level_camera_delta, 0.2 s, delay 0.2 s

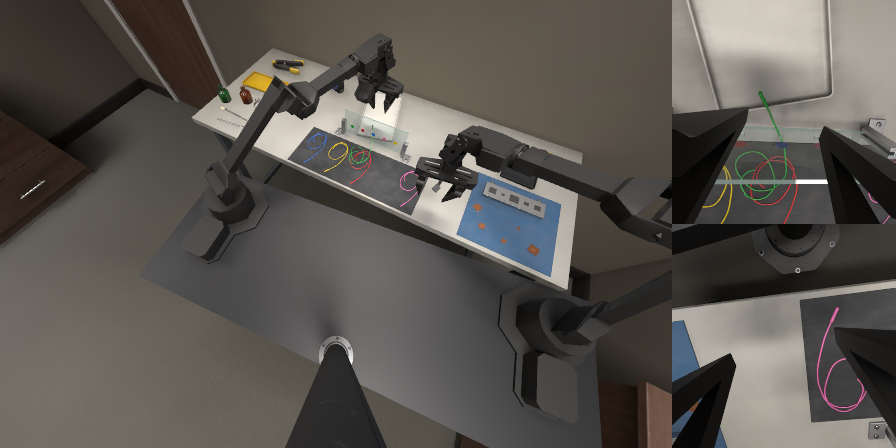R 282 559 356, -1 100 -5, -93 1 37, 66. L 155 553 715, 13 99 3, 78 -9 -62, 48. Camera 682, 0 91 42, 100 0 0

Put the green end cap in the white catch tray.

R500500500500500500500 L501545505496500502500
